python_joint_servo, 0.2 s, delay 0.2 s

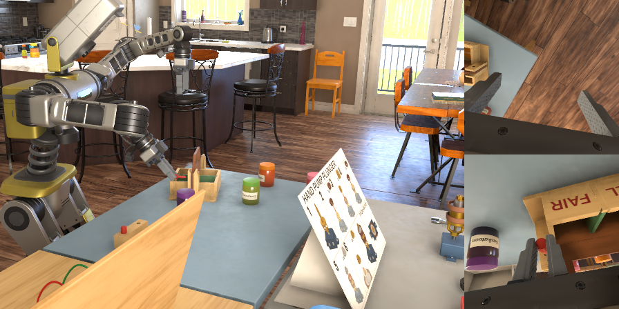R joints 89 13 -109 123 -139 90 -65, 393 0 83, 64 2 -77, -3 100 0, 15. L joints -18 108 41 106 113 -105 28, 350 390 305, 0 0 -100, 0 100 0, 110. Torso joints 403. Base. Camera 744 -1573 629, -9 95 -28, 99 11 2
right.servo_j([1.550, 0.219, -1.904, 2.140, -2.426, 1.573, -1.130])
right.gripper.move(0.015)
left.servo_j([-0.317, 1.881, 0.710, 1.842, 1.969, -1.836, 0.483])
left.gripper.move(0.110)
torso.move(0.403)
base.move(0.000, 0.000, 0.000)

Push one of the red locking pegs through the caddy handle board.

right.servo_j([1.560, 0.235, -1.902, 2.090, -2.419, 1.524, -1.177])
right.gripper.move(0.000)
